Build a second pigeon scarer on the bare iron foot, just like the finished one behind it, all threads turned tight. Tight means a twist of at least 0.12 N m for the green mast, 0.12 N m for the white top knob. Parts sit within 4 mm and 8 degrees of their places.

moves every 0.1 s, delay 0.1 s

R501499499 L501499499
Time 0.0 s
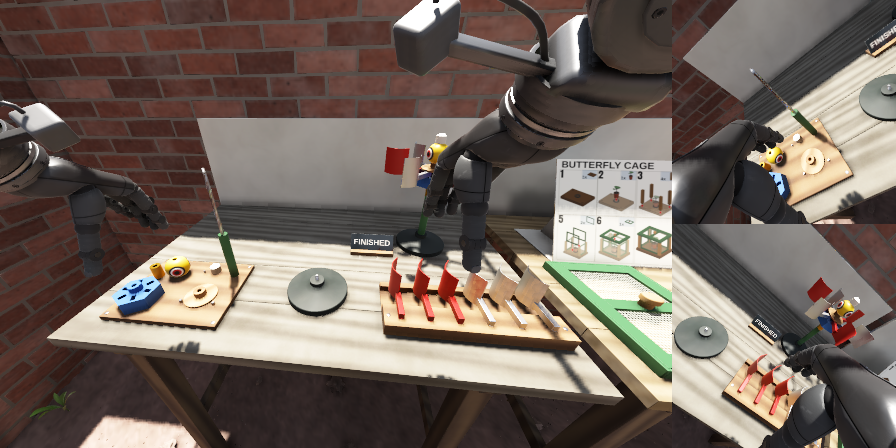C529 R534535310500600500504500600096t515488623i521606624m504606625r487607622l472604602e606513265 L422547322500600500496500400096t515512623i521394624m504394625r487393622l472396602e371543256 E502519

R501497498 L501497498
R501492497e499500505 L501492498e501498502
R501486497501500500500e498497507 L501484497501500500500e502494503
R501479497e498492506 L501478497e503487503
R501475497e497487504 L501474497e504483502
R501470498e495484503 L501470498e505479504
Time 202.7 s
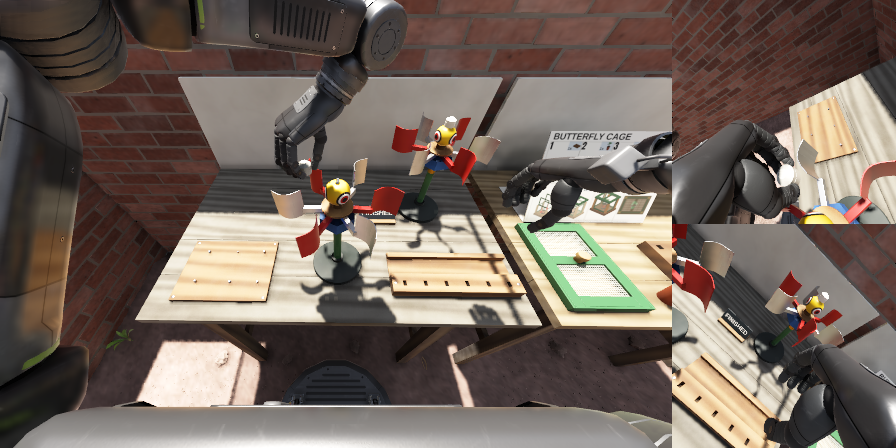C550 R583574320500600500484500599046t515516624i520577625m504577625r487578622l472580609e637551241 L487564341500600500596500529018t515471624i522438626m504439625r488446622l472443609e451504302 E500550

L526509494
L508509497
hold
L498500500500500500500
hold
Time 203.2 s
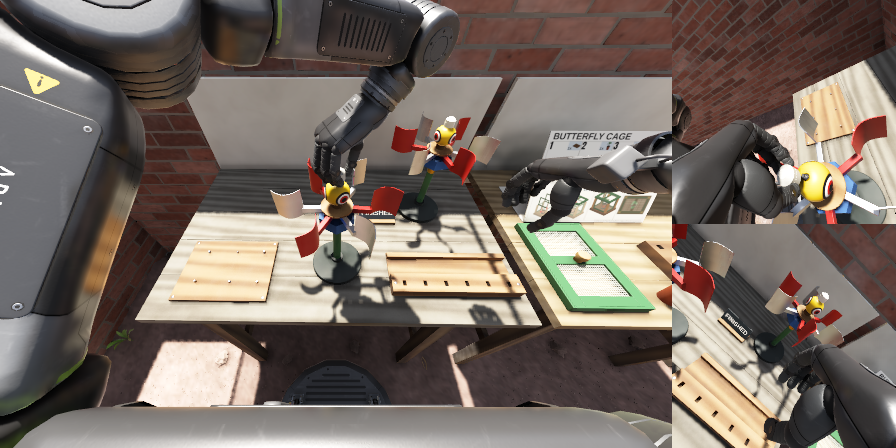C550 R583574320500600500484500599046t515516624i520577625m504577625r487578622l472580609e637550241 L500566338500600500594500533018t516471624i522438626m504439625r488446622l472443609e463506302 E500550

hold
L499499499
L498499500
L498500502501500501500
L498500503501500502500
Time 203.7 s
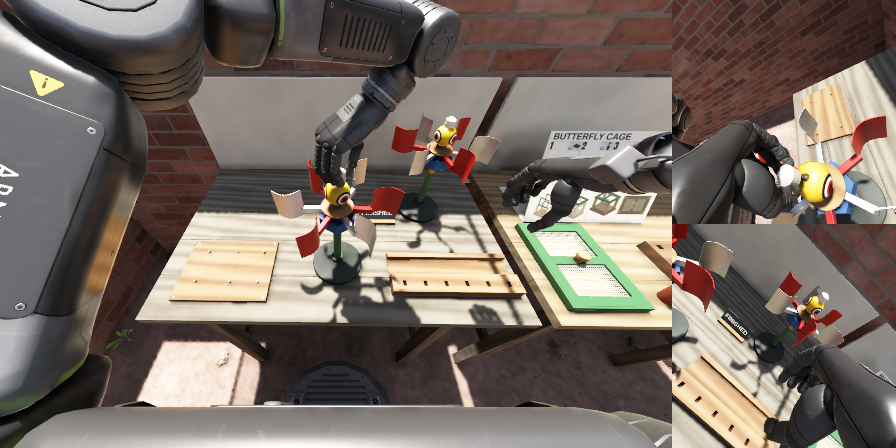C550 R583574320500600500484500599046t515516624i520577625m504577625r487578622l472580609e637550241 L501566338500600500594500533018t516471624i522438626m504439625r488446622l472443609e463506302 E500550

L499501504502500502500t501480494i499514495
L499501504502500502500
L499501504502500502500
L499502502
L499503501
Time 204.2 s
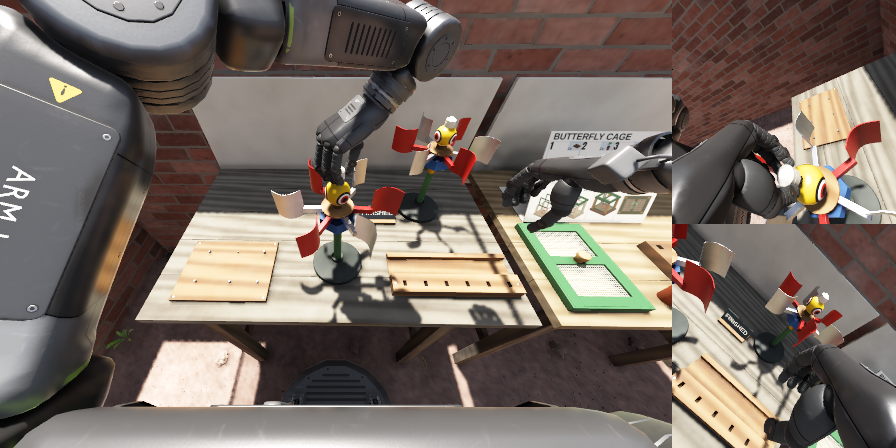C550 R583574320500600500484500599046t515516624i520577625m504577625r487578622l472580609e637550241 L500567341497600503594502533018t515471624i522438626m504439625r488446622l472443609e465508302 E500550

L498505500
L498505499
L498505499
L499505499e500506504
L499504499
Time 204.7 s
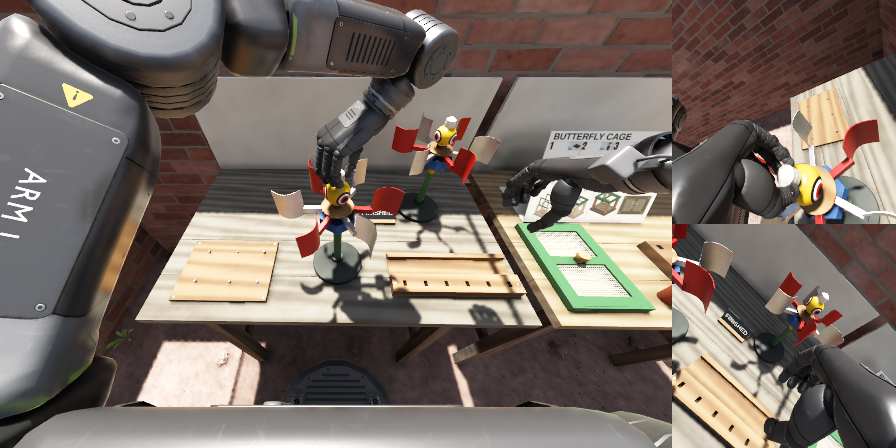C550 R583574320500600500484500599046t515516624i520577625m504577625r487578622l472580609e637550241 L500569341496600503594503533018t515471624i522438626m504439625r488446622l472443609e466509302 E500550

hold
hold
L499499499
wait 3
L499501499500505500500
L499502499500511500500t503481495e495502503
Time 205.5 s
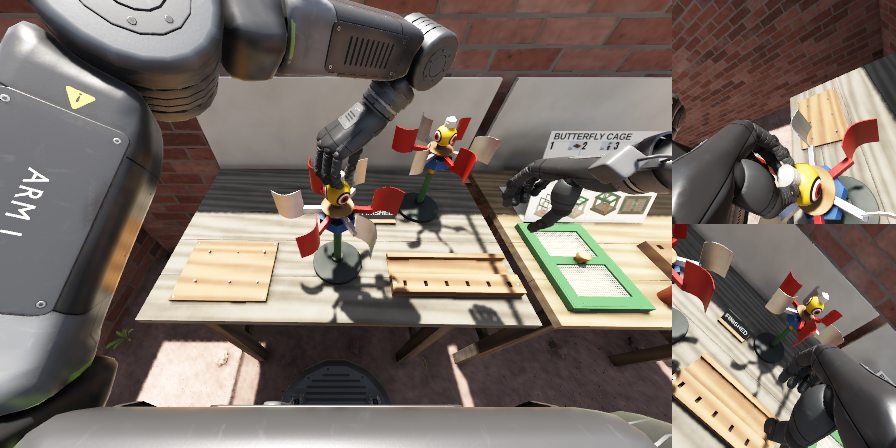C550 R583574320500600500484500599046t515516624i520577625m504577625r487578622l472580609e637550241 L500570341496600503594503533018t515471624i522439626m504439625r488446622l472443609e465509303 E500550

L499502499500520500500t503482495i498513496e489504506
L499502499500529500500t502483495i498512496m501505498e481506509
L499502500499543500500t501484495e470512514
L499502500500556500500t500484496
L499502501500564499500t500485496m500504499e458489499
